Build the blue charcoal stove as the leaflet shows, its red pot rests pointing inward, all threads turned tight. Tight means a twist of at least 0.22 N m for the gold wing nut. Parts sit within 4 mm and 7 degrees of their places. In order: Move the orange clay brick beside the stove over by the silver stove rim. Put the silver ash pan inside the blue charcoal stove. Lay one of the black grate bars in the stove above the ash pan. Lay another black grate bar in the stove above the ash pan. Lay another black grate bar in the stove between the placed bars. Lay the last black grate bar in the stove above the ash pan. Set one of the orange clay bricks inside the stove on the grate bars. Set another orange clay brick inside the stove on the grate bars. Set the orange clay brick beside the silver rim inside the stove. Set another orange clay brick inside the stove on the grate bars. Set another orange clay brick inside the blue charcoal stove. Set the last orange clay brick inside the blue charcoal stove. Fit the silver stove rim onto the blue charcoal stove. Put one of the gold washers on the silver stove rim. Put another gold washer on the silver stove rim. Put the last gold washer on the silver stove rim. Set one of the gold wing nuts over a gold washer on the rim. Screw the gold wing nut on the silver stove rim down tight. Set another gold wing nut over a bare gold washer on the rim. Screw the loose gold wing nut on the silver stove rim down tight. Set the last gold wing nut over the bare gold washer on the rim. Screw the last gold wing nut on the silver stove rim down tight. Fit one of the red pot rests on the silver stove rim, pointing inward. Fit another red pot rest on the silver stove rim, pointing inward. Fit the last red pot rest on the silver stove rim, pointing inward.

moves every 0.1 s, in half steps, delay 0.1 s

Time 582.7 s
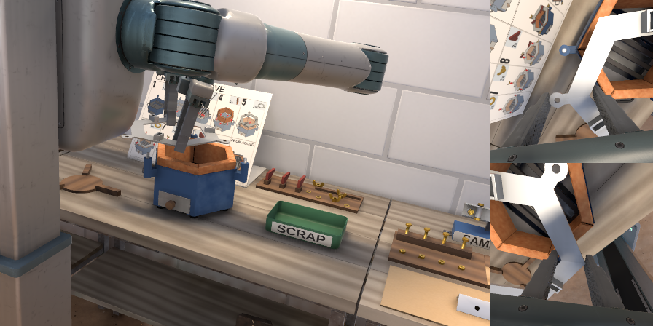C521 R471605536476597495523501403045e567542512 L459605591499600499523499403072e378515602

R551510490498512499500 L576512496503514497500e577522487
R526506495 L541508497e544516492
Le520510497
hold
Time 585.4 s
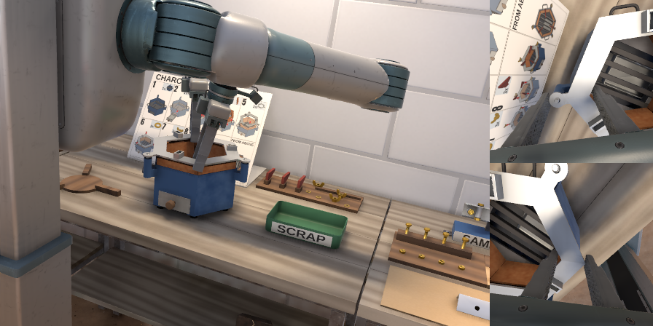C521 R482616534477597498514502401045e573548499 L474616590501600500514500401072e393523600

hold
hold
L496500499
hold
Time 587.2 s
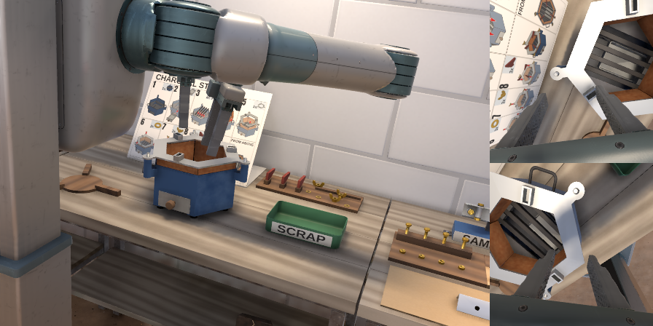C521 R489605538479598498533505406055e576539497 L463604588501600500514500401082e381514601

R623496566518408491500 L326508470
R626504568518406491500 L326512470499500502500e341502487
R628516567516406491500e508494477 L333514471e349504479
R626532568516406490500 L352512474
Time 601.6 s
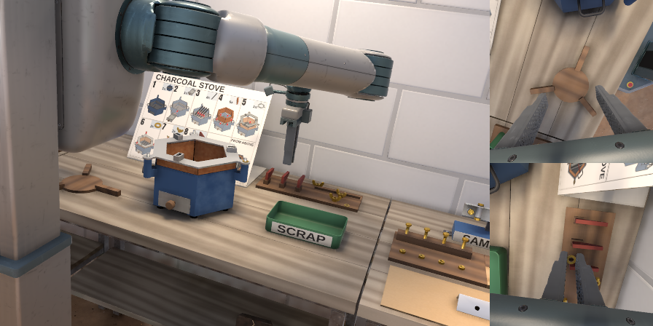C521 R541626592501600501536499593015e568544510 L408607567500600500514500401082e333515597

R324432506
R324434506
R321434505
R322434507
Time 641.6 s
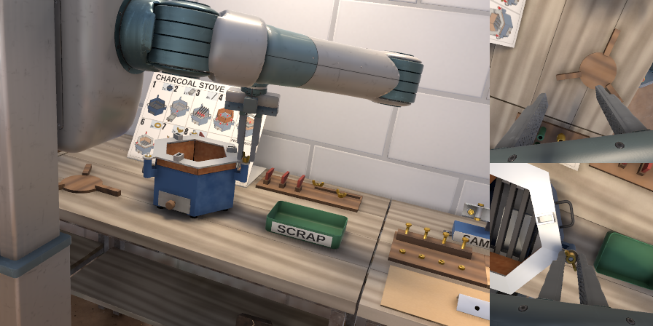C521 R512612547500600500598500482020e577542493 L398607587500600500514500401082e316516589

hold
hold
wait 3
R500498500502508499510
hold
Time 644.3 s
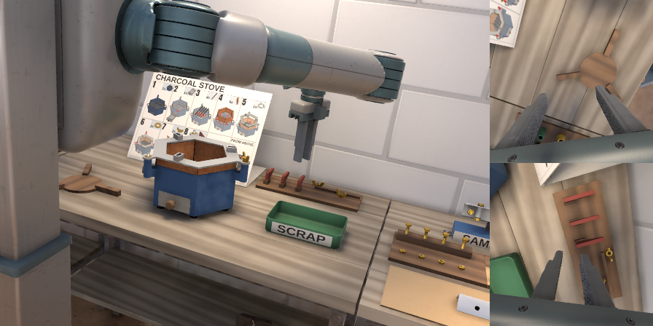C521 R555624588499600499565502576030e571544505 L398607587500600500514500401082e316516589

R576546568503444497500
R557534551503458497500
R538522533501472498500
R519510518501484498500
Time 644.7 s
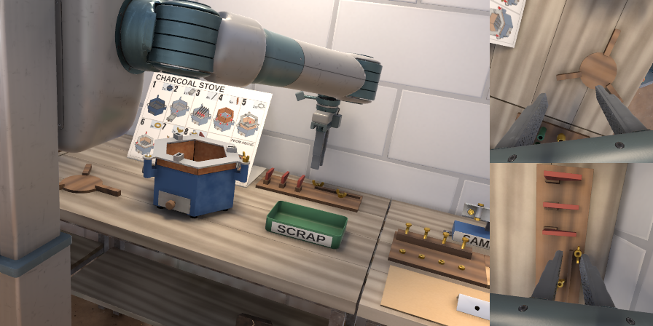C521 R568632600499600499538501593030e563548516 L398607587500600500514500401082e316516589

hold
R502500501
hold
hold
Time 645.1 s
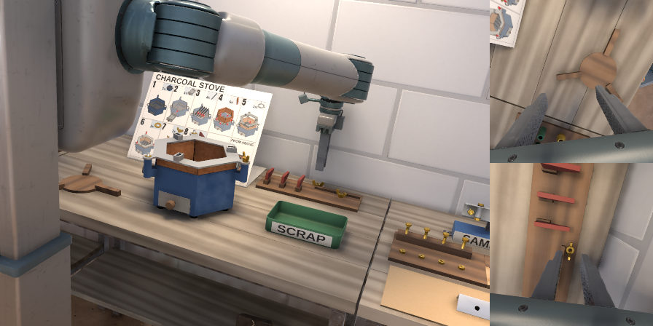C521 R571633602500600500531500595030e560549519 L398607587500600500514500401082e316516589

hold
R499514496502502499495
R500532492
R500552492
R500562492
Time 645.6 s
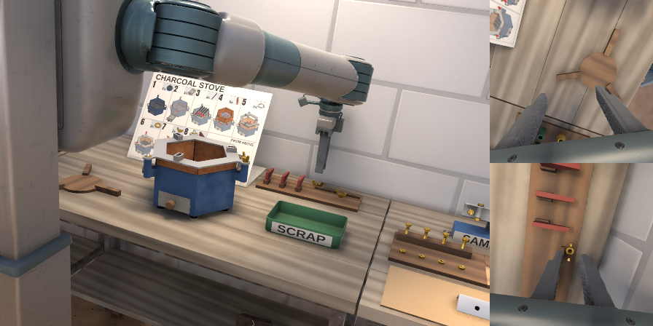C521 R571637602501600500532500595030e560551518 L398607587500600500514500401082e316516589

R499556496
R499542496
R498524499
hold
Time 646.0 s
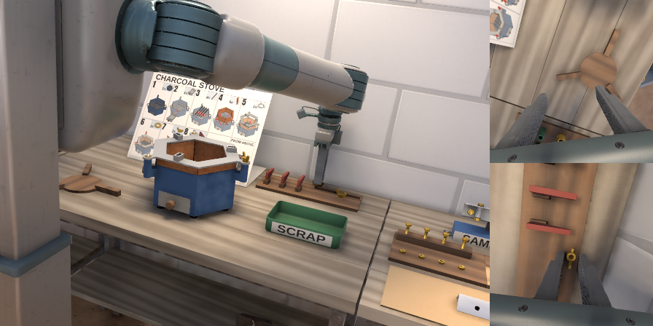C521 R571645602500600500532500595025e559555519 L398607587500600500514500401082e316516589

hold
hold
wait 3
R499498498501500502475
hold
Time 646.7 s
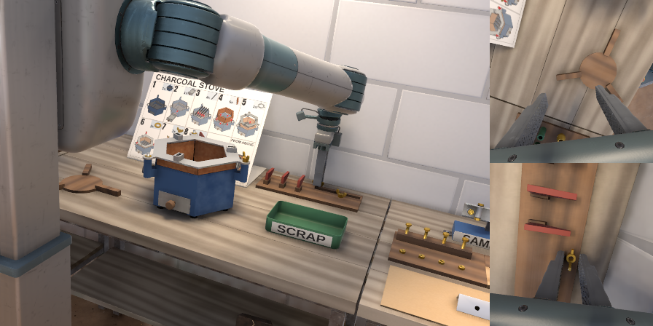C521 R571646602501600500532499595025e558555519 L398607587500600500514500401082e316516589

hold
hold
R499486496
R497462497
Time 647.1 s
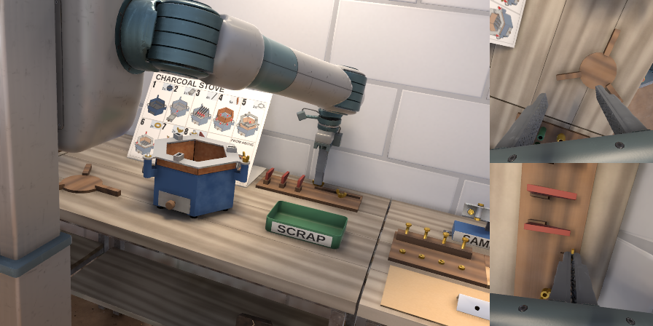C521 R571646602500600501532500595003e558556520 L398607587500600500514500401082e316516589

R486432495
R467402494
R436388494500502500500
R402388489
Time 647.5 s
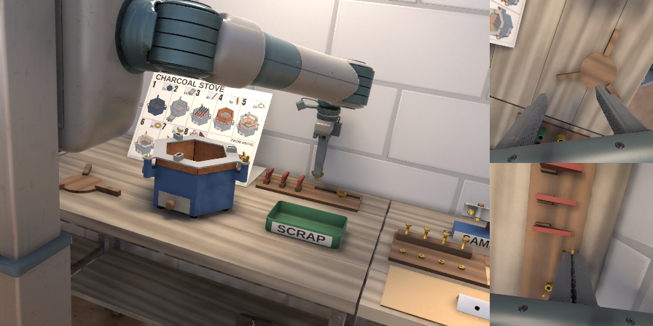C521 R569636601500600501532499595003e561551518 L398607587500600500514500401082e316516589

R373394489
R358400487498502501500
R349404487
R345406486498502501500e482454532
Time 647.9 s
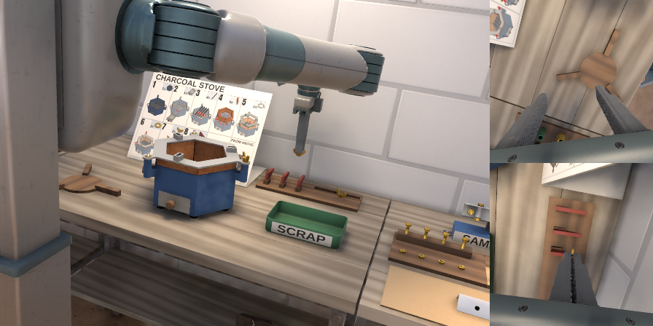C521 R550619600501600501533499594003e564543516 L398607587500600500514500401082e316516589

R343410484
R338420484498502501500
R334432485
R330444486499502502500
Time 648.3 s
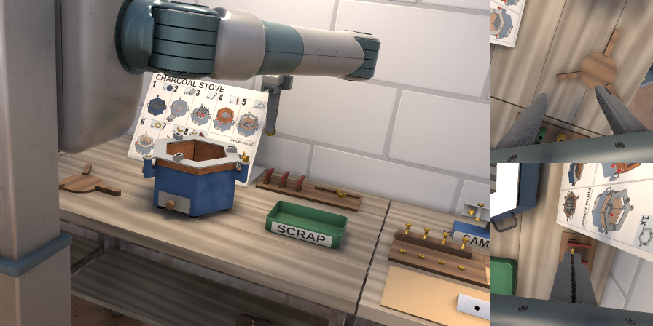C521 R522605598501600501534499594003e560535522 L398607587500600500514500401082e316516589

R328454484499504502500
R326460485
R330462484
R334464485500502500500
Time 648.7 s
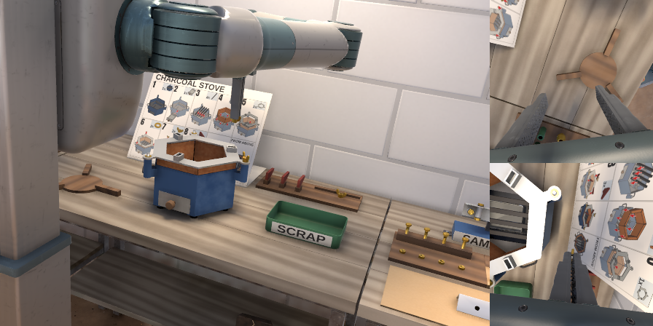C521 R495598597500600500536500593003e550532532 L398607587500600500514500401082e316516589

R357468485
R385474488
R423482492
hold
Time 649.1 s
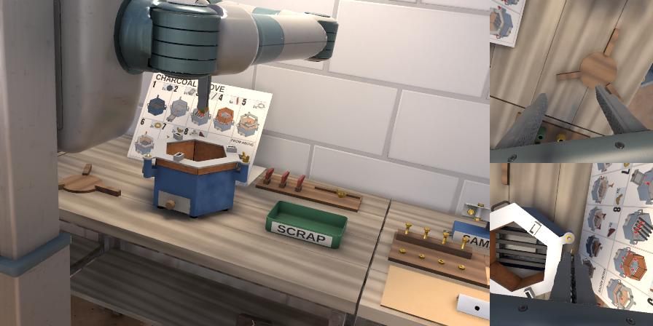C521 R477594596501600500536500593003e542531539 L397607587500600500514500401082e316516589

R484494494
hold
R499498496
hold
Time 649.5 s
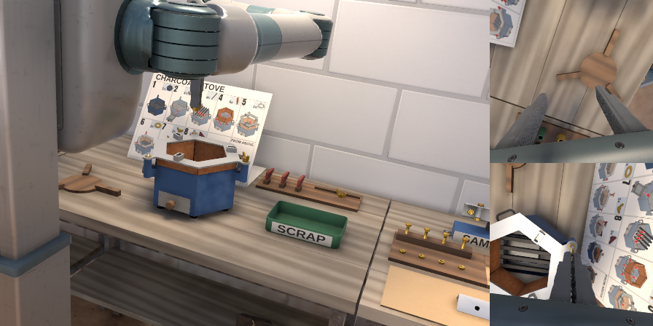C521 R473594595500600500536500593003e539530541 L398607587500600500514500401082e316516589

hold
R501516498
R504532499
R504552499
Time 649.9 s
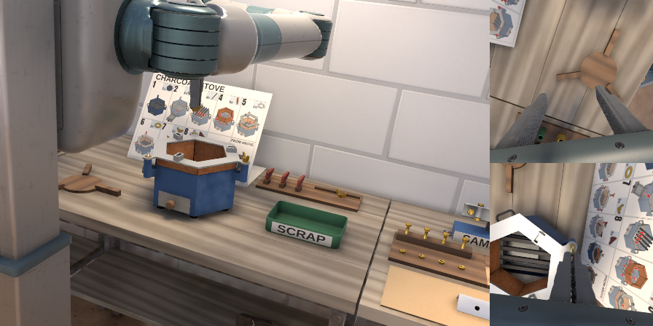C521 R473595595500600500536500593003e539530541 L397607587500600500514500401082e316516589

R504560501
R502560499
R502552499
R501534498
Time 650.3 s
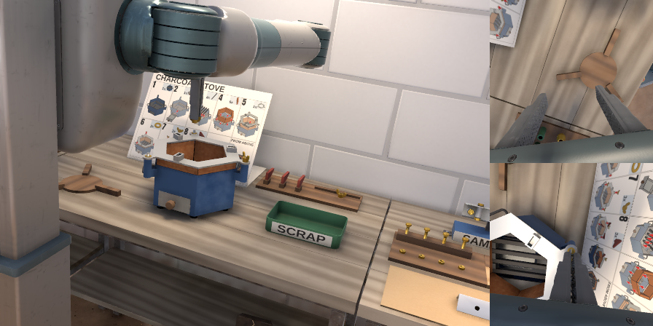C521 R473604596500600500536500593003e538535541 L398607587500600500514500401082e316516589

R501518498
hold
R501500498
hold
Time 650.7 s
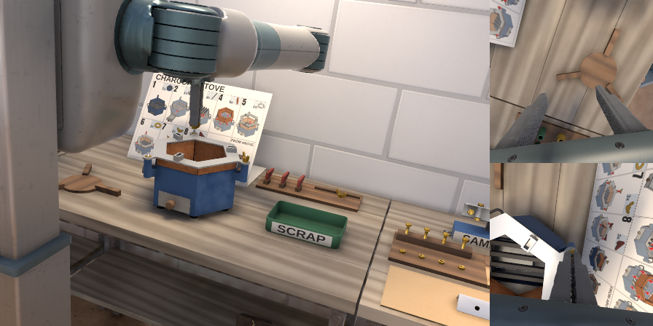C521 R473607596500600500536500593003e538538541 L397607587500600500514500401082e316516589

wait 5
R503500495
R503502495
R503506495
R503508497500506500500
R501508498500546500500
R501504498500590500500
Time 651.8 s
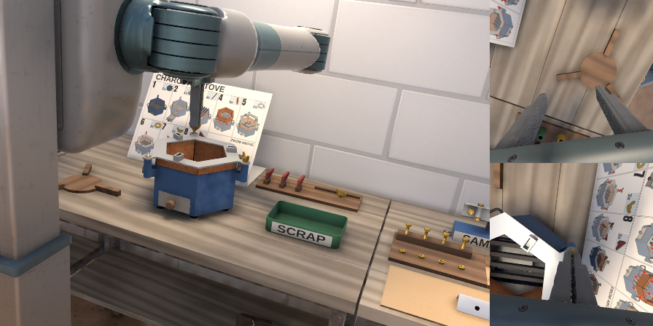C521 R474608596500600500537500593003e539539541 L398607587500600500514500401082e316516589

R501502496502626499500
R501498498502644499500e496508501
R501498498502650499500
R501498498502654499500
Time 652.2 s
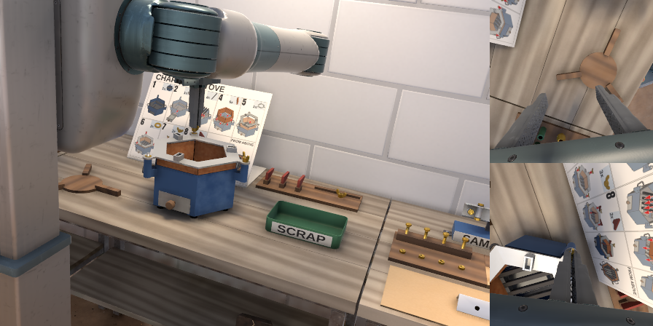C521 R474609596501600500586499552003e538540541 L397607587500600500514500401082e316516589

R501498498502654499500
R501498498502646499500
R501492498502608499500
R501488498502564499500
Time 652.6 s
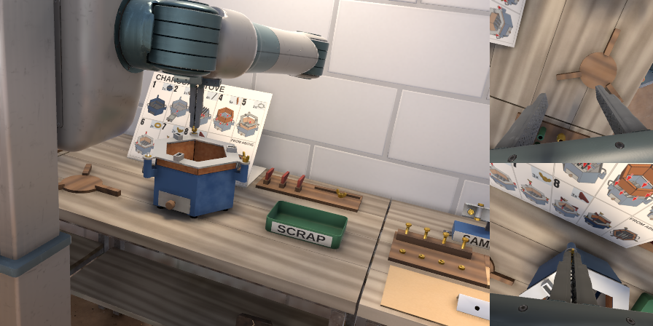C521 R474609596500600499597499474003e538542540 L397607587500600500514500401082e316515590

hold
hold
hold
hold
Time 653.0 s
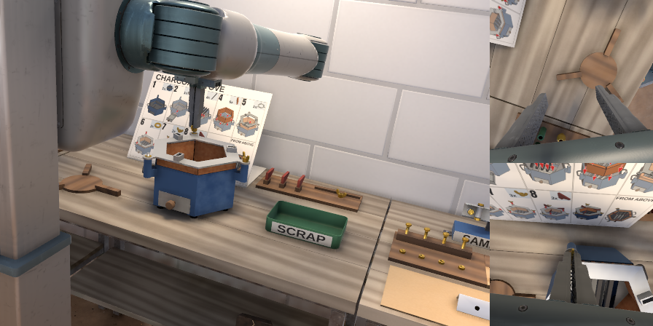C521 R474609596500600499590499456003e538543540 L398607587500600500514500401082e316515590

hold
R501486498502500499540
R501486498502500499540
R503488497502500499538
hold
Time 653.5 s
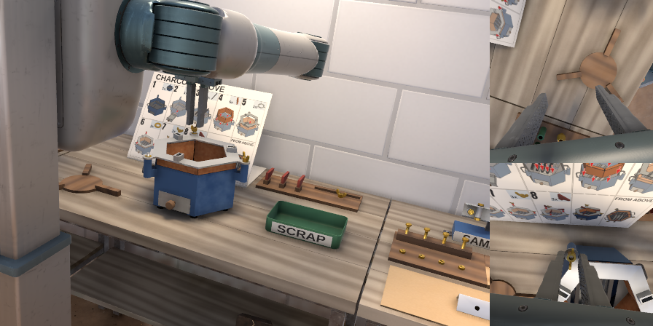C521 R474607596500600500590500456039e538542540 L398607587500600500514500401082e316515590

R501504498
hold
R501502496
R504504493
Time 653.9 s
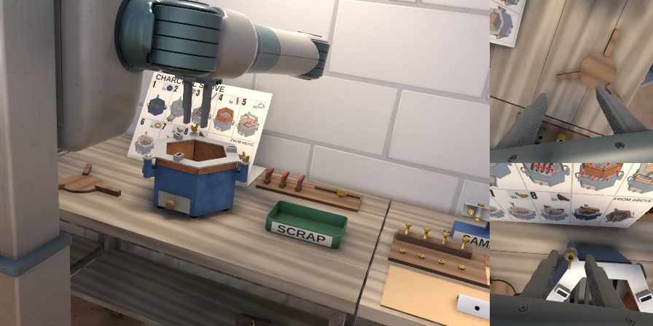C521 R474608596501600500590500456047e538542540 L398607587500600500514500401082e316515590

R512506491
R517504487
R524502496500498500500
R526500514500492500500
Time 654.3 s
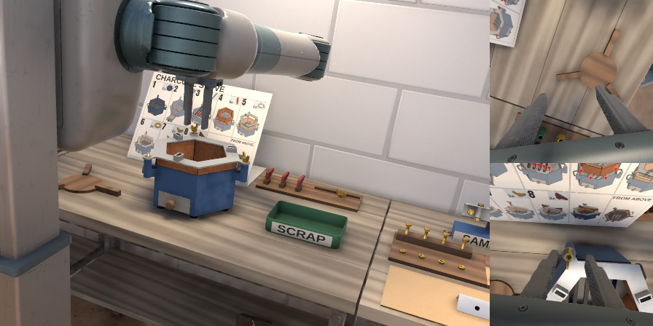C521 R475609595501600500590500456047e540542539 L397607587500600500514500401082e316515590

R532498527500488500500
R538498527500484500500
R540498512500484500500
R542498493500482500500
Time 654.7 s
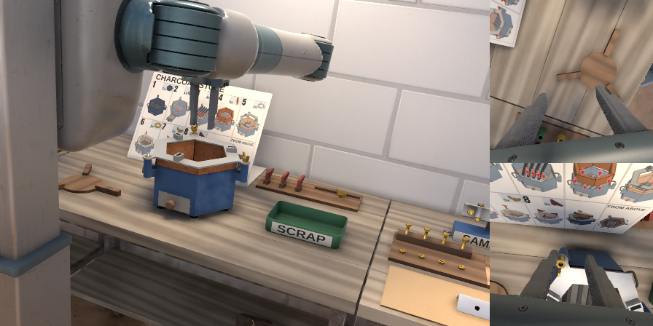C521 R479609598501600500592500461047e541542539 L397607587500600500514500401082e316515590

R534498474500484500500
R526498458500482500500
R509498448500482500500
R494498446500482500500
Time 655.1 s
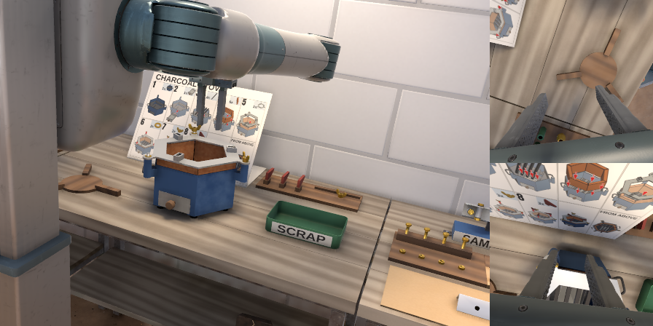C521 R484609596500600500595500469047e545542536 L397607587500600500514500401082e316515590

R478498450500482500500
R467498463500482500500
R462498483500482500500
R461500502498482501500
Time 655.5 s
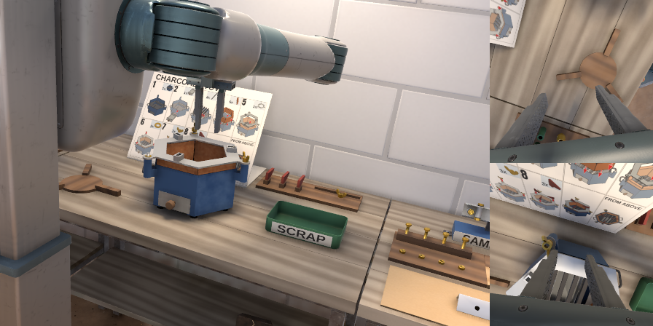C521 R483609589500600501598500479046e547542533 L398607587500600500514500401082e316515590

R465500522498482501500
R473500538498482501500
R485498552500484500500
R499498558500484500500
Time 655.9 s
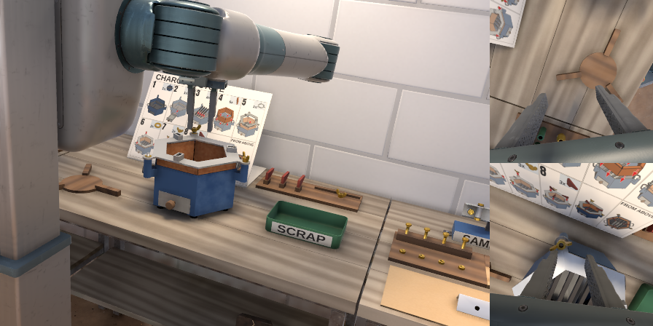C521 R477609591501600500599499488046e543542537 L398607587500600500514500401082e316515590

R515498556502484501500
R527498547502484501500
R536498527502482501500
R541498507502482499500
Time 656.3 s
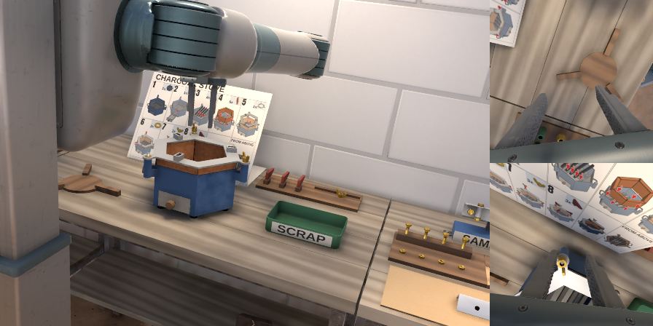C521 R479609600500600499600500498047e539541540 L397607587500600500514500401082e316515590

R542498487502484499500
R537498469502484499500
R527500455500484500500
R513500447500482500500
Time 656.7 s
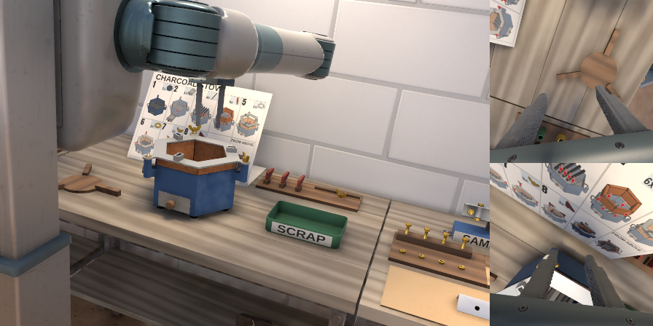C521 R484609600500600500600500506047e542541538 L397607587500600500514500401082e316515590

R498500445498482499500
R481498453499482498500e505496497
R469498469500482500500e493496506
R461498488500482500500
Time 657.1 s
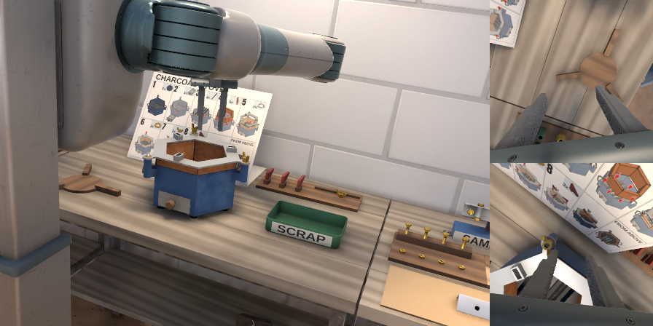C521 R484609592500600500599500516046e547541534 L398607587500600500514500401082e316515590

R458498507498482501500
R459498526498482501500
R466498542498482501500
R477498554501482502500
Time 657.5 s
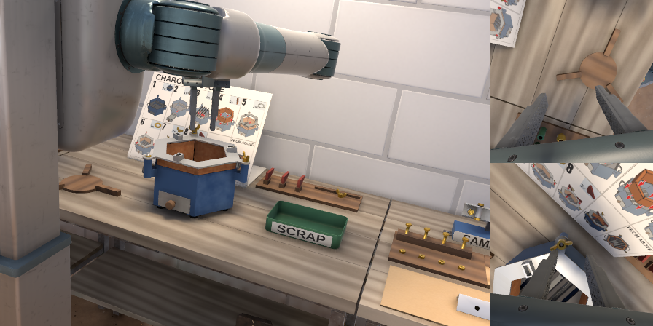C521 R479609592501600500597499525046e543540537 L398607587500600500514500401082e316515590

R493498558502484501500
R508498552502484501500
R523498537502484499500
R535498522502482499500
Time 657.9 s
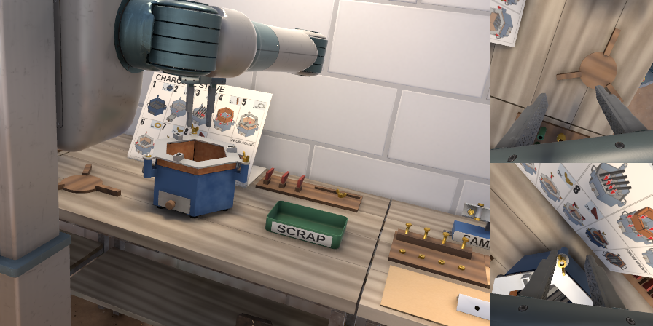C521 R476609601500600499594500534047e537540541 L397607587500600500514500401082e316515589

R540498502502482499500
R543498482502484499500
R536498474500486500500
R525498477
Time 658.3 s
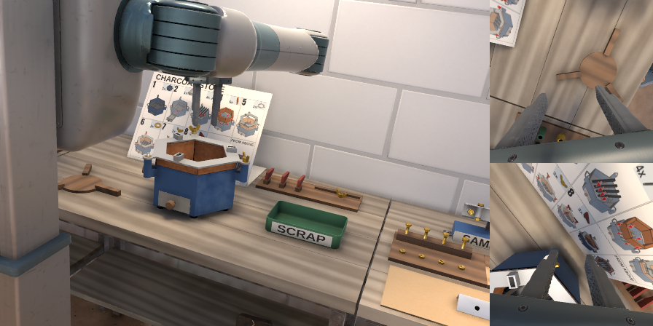C521 R481609603500600500590500543047e539540540 L397607587500600500514500401082e316515590

hold
hold
R508498490499498498500
hold
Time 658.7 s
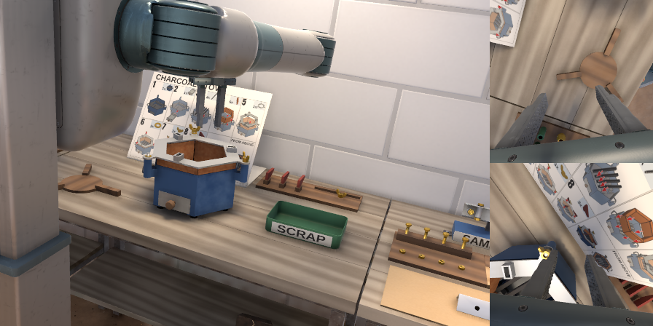C521 R484609601500600500589500546047e542540538 L397607587500600500514500401082e316515590

R499498496
hold
hold
R505498482500494500500
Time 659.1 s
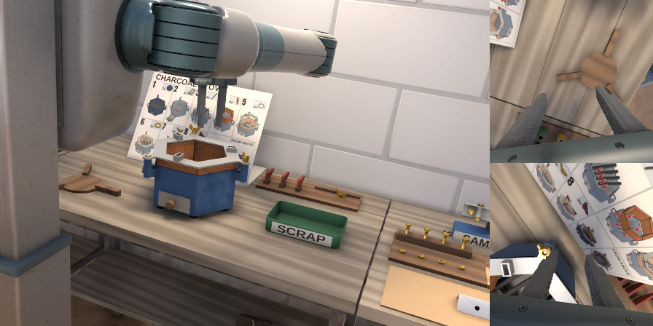C521 R484609601500600500589500546046e542540538 L398607587500600500514500401082e316515590

R510498466500490500500
R505498457500486500500
R493498458500484500500
R477500469500482500500
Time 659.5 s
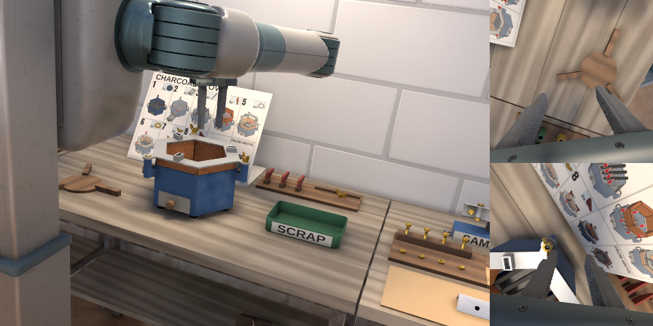C521 R484609596501600500586499551046e545540536 L397607587500600500514500401082e316515589

R464500483498482501500
R454500500498482501500
R451498517498482501500
R456498535500482500500
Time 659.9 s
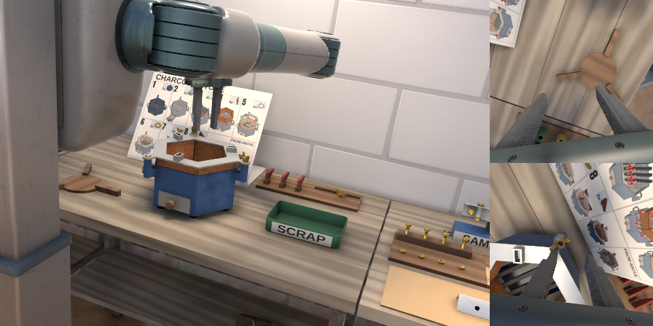C521 R480609595501600500581500559046e542540538 L398607587500600500514500401082e316515590

R463498545501482502500
R479498551502484501500
R497498549502484501500
R516498537502484499500
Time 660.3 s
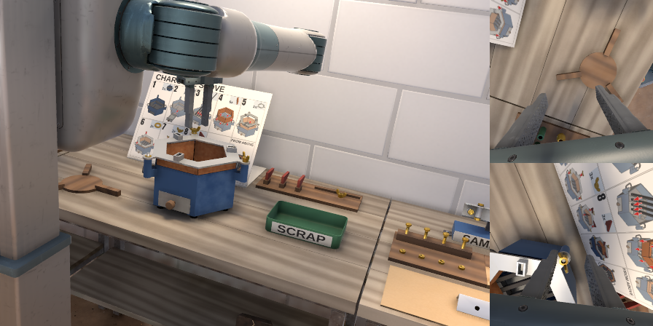C521 R474609600500600499576500565047e536540542 L397607587500600500514500401082e316515590

R532498525502484499500
R544498509502484499500
R550498493502482499500
R547498475500482500500
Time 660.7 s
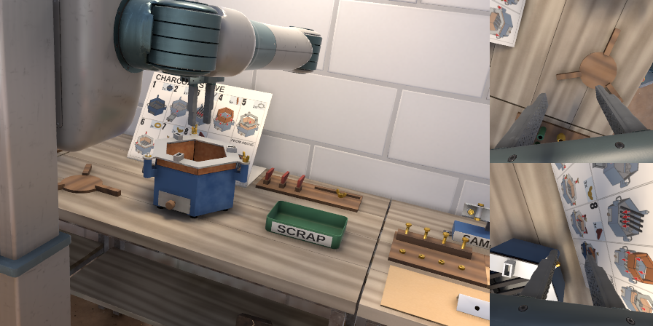C521 R477609605500600500570500572047e535539543 L397607587500600500514500401082e316515590

R540498462500482500500
R533500454499482498500
R512498453500482500500
R487498460500482500500
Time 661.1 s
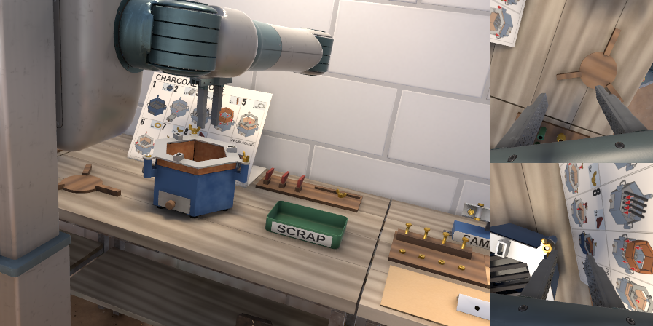C521 R483609601500600500563500578046e541539539 L397607587500600500514500401082e316515590

R469498471500482500500
R454500483500482500500
R448500498500482500500
R446498515500482500500
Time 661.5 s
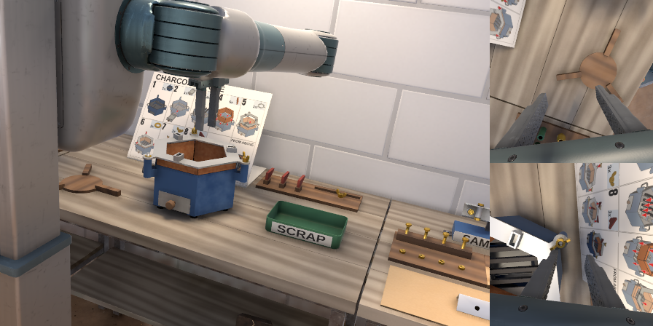C521 R480609597500600500555500583046e542539538 L398607587500600500514500401082e316515590

R450498528500484500500
R459498540500484500500
R477498544500484500500
R499498542500484500500
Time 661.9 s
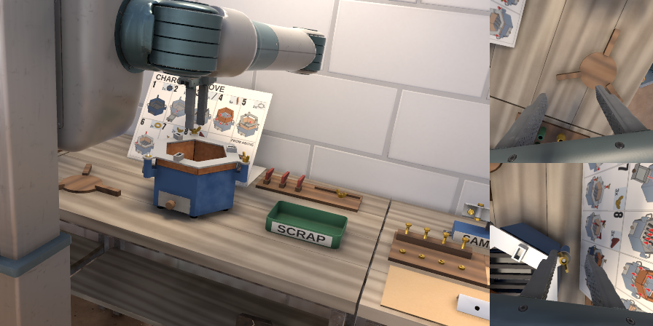C521 R472610600501600500547500588047e535539543 L398607587500600500514500401082e316515590

R518498535501482502500
R537498523502482501500
R548498510502482501500
R552498492502484499500
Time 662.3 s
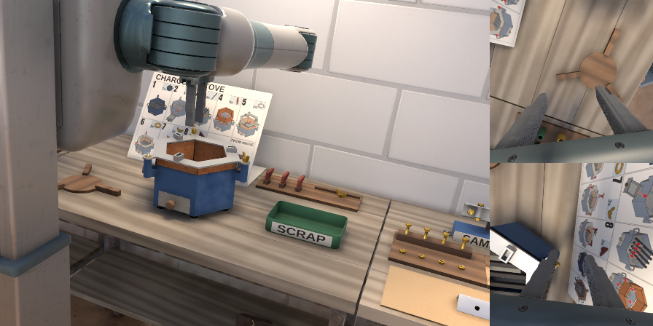C521 R473610606500600499538501592047e532539545 L397607587500600500514500401082e316515590

R550498478500484500500
R547498469501484498500
R530498459500482500500
R503498458500482500500
